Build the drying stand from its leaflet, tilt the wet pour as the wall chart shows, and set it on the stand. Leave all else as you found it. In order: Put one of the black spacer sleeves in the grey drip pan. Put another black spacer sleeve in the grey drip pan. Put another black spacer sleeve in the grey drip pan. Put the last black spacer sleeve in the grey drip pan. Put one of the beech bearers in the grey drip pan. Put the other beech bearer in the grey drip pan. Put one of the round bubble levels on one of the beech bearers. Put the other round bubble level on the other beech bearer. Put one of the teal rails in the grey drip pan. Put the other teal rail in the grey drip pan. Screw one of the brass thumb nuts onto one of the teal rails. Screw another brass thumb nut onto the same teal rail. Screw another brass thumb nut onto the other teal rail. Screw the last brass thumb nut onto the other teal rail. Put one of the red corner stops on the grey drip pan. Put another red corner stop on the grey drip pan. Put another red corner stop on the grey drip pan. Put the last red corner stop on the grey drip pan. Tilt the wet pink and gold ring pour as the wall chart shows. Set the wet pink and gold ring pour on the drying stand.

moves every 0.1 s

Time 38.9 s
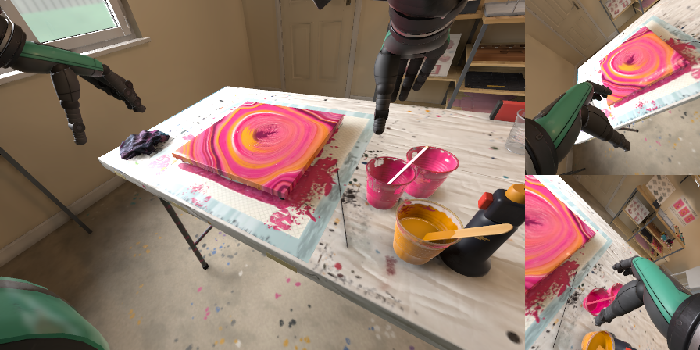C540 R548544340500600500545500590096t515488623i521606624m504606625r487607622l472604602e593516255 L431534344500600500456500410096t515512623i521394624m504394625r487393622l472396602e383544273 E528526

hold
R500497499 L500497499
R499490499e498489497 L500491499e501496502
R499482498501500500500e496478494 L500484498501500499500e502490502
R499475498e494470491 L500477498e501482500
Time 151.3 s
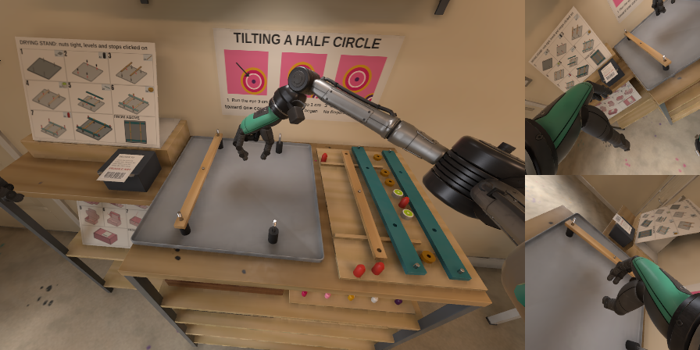C543 R503589370499600501400499507033t515523624i524571625m506571625r490540566l479539559e583552312 L400567298500600500491500400096t515512623i521394624m504394625r487393622l472396602e383521191 E485538

R555501493
R555501493e537495481
R555501493499499499500e535493480
R554500493e532493479
R554501493
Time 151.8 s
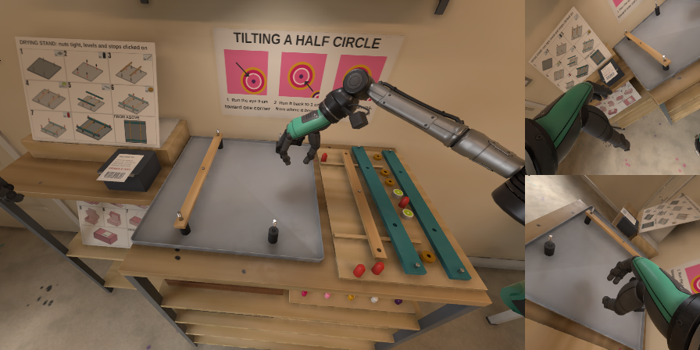C543 R531589366500600501400500506033t515523624i524571625m506571625r490540566l479539559e602550301 L400566298500600500491500400096t515512623i521394624m504394625r487393622l472396602e383521191 E485538

R554499493
R554500493
R554500493
R553500493
R553500493499500499500
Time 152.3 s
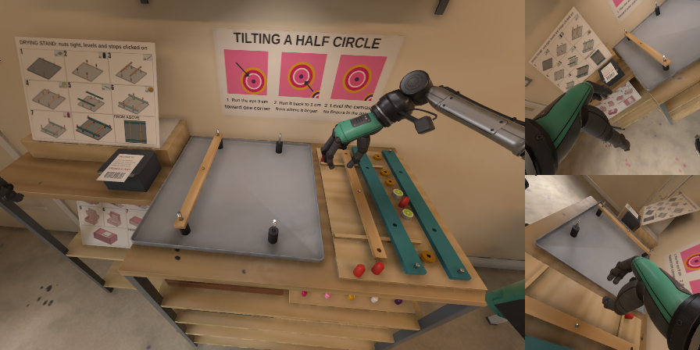C543 R559590363500600501400499506033t515523624i524571625m506571625r490540566l479539559e615546289 L400566298500600500491500400096t515512623i521394624m504394625r487393622l472396602e383521191 E485538

R550505494
R543514495
R530522496
R515527498
R504526499
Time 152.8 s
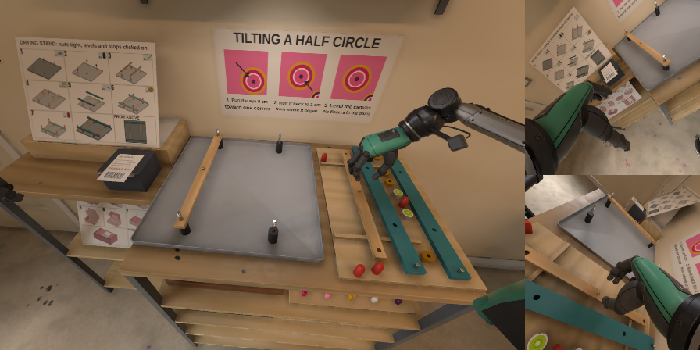C543 R576599361500600500400500506033t515523624i524571625m506571625r490540566l479539559e620544283 L400566298500600500491500400096t515512623i521394624m504394625r487393622l472396602e383521191 E485538

R500522500
R500513500
R500506500
hold
hold
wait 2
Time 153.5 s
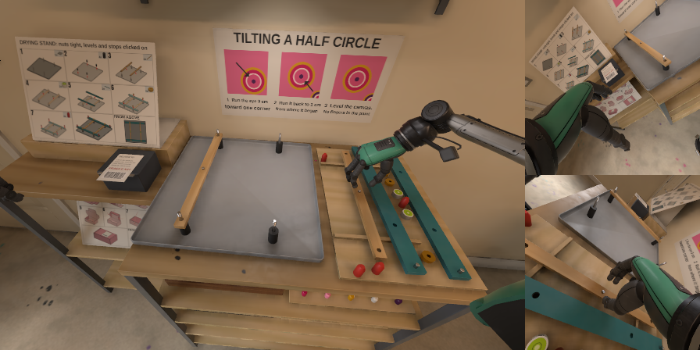C543 R576604361500600500400500506033t515523624i524571625m506571625r490540566l479539559e619546283 L400566298500600500491500400096t515512623i521394624m504394625r487393622l472396602e383521191 E485538

R500507500
R500515500
R500519500e499500500
R500517500e499500501
R500512500e499502500
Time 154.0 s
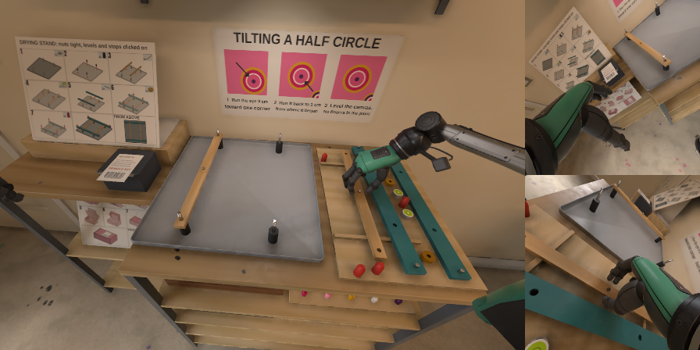C543 R576612361500600500400500506033t515523624i524571625m506571625r490540566l479539559e619546284 L400566298500600500491500400096t515512623i521394624m504394625r487393622l472396602e383521191 E485538

R500509499
R500505500
hold
hold
Rt500502500i500498500m500497500
R501499500t501504500i500499500m500498500
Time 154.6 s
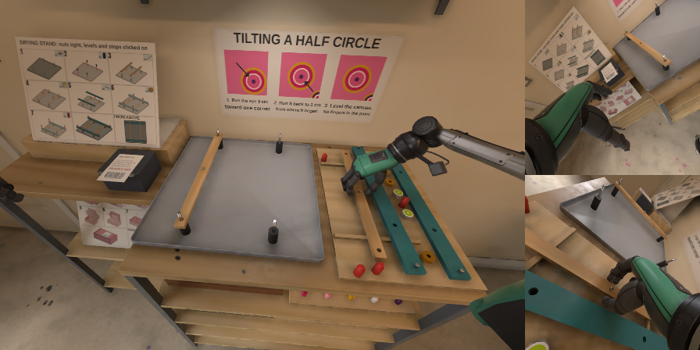C543 R576614361500600500400500506033t515523624i524570625m506571625r490540566l479539559e618548284 L400567298500600500491500400096t515512623i521394624m504394625r487393622l472396602e383521191 E485538

Rt502516497i499493499m500492498r500500498l500500498
Rt501500500i500500501m500499500r499500500l500500501
Rt501511497i499494499m500494498r500500499l500500499
Rr500500497l500500497
Rt501513497i499493498m500493498l501500497
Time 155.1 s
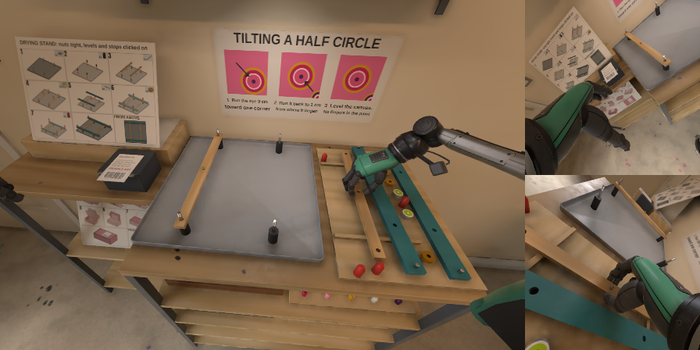C543 R576614361500600500400500506021t516530623i523566625m506566624r490540564l479539558e618548284 L400566298500600500491500400096t515512623i521394624m504394625r487393622l472396602e383521191 E485538

Rt502524491i499488496m499488495r500500497l501501497
Rt503532485i498484494m499484493r500500497l501501498
Rt503532485i498483494m499484493l500500498
Rt504534484i498481493m499481492r500500497l500500498
Rl500500498
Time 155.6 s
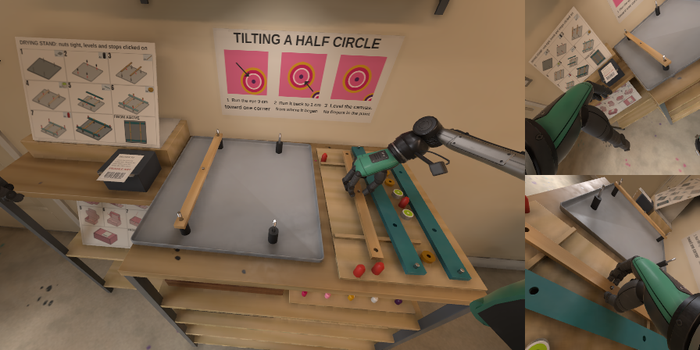C543 R576614361500600500400500506019t516532623i523566625m505566624r490540560l479540554e618548284 L400566298500600500491500400096t515512623i521394624m504394625r487393622l472396602e383521191 E485538

Rr500501498l500501498
R500497500t503534484i498481494r500501498
R500487500
R500473500
R498460500501501500500r499501499l500501499
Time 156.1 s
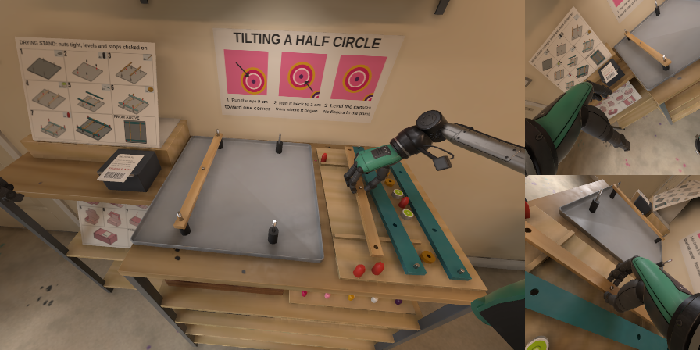C543 R576610361500600500400500506019t516532623i522566625m505565624r490541557l479541552e619546283 L400566298500600500491500400096t515512623i521394624m504394625r487393622l472396602e383521191 E485538

R494453500
R481457502
R466468505r500502499
R454483508499500500500
R448493509
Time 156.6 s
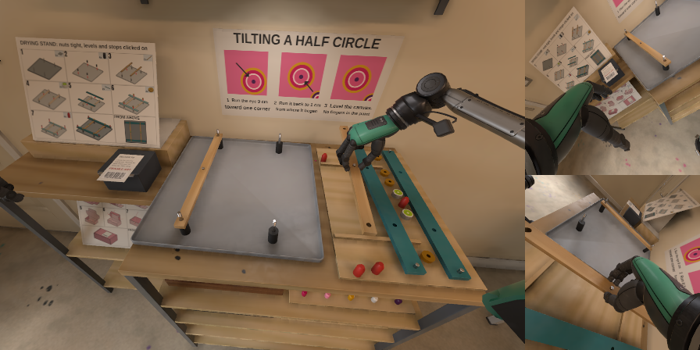C543 R563590363501600501400501507019t516532623i522566625m505565624r490543556l478542551e617545287 L400566298500600500491500400096t515512623i521394624m504394625r487393622l472396602e383521191 E485538

R446499509
R446499508e479508522
R446500508500501501500e477506523
R447499508
R450500508
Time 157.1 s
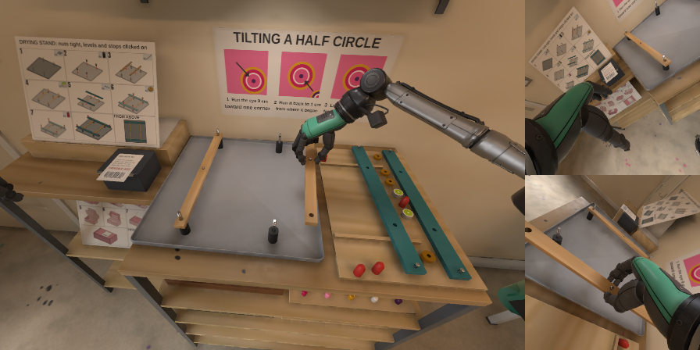C543 R535590367500600500400500508019t516532623i522566625m505565624r490543556l478542551e605549299 L400566298500600500491500400096t515512623i521394624m504394625r487393622l472396602e383521191 E485538

R454501508
R461504506501501500500t502534483m501483492
R470507504
R483512502
R494514501
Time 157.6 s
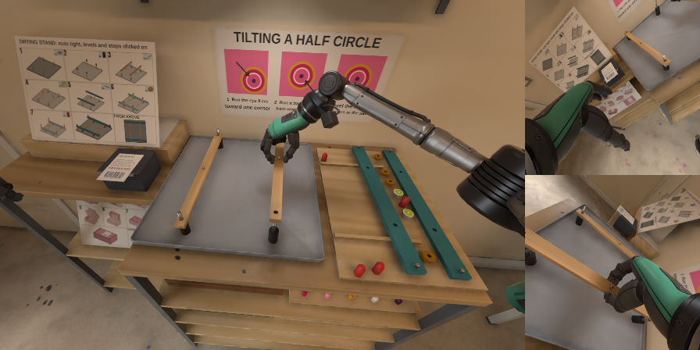C543 R517593370500600500400500509019t515532623i523565625m507565625r490543556l478542551e593552307 L400566298500600500491500400096t515512623i521394624m504394625r487393622l472396602e383521191 E485538

R500509500
hold
hold
hold
hold
R501501500
